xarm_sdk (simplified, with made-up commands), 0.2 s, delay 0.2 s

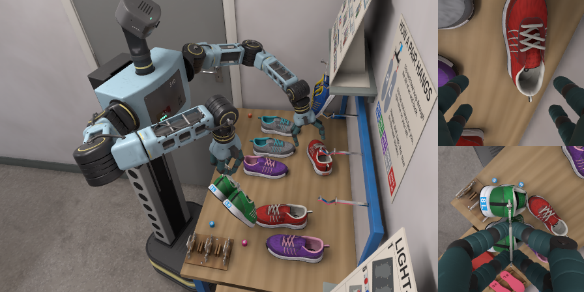R 435 -138 1156, -7 7 -100, 42 91 4, 0, tips 19 -6 131, 19 6 130, -19 6 131, -19 -6 130. L 544 315 939, 28 -4 -96, 83 50 22, 90, tips 18 53 131, 19 -53 131, -19 -54 131, -19 53 131. Base. Camera 806 -667 1835, -44 59 -67, 86 50 -12
right.set_servo_cartesian([435.0, -138.3, 1156.1, 177.8, -5.2, 155.4])
right.set_gripper_position(0)
right.move_thumb(18.6, -6.5, 130.6)
right.move_index(18.6, 5.9, 129.8)
right.move_middle(-18.6, 6.2, 131.1)
right.move_ring(-18.6, -5.9, 129.9)
left.set_servo_cartesian([544.3, 315.0, 938.6, 166.8, 10.0, 118.8])
left.set_gripper_position(687)
left.move_thumb(18.2, 53.2, 130.6)
left.move_index(18.6, -53.2, 130.8)
left.move_middle(-18.6, -53.6, 130.8)
left.move_ring(-18.6, 53.0, 130.9)
base.move(0.0, 0.0, 0.0)

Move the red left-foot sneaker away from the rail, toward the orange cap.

right.set_servo_cartesian([434.9, -138.6, 1156.8, 177.7, -5.2, 155.4])
right.set_gripper_position(3)
right.move_thumb(18.6, 14.8, 119.4)
right.move_index(18.6, -30.0, 97.9)
right.move_middle(-18.6, -32.1, 101.7)
right.move_ring(-18.6, 30.0, 98.2)
left.set_servo_cartesian([559.9, 331.7, 916.6, 162.8, 7.8, 121.7])
left.move_thumb(18.2, 53.4, 130.6)
left.move_index(18.6, -53.4, 130.8)
left.move_middle(-18.6, -54.0, 130.6)
left.move_ring(-18.6, 53.3, 130.8)
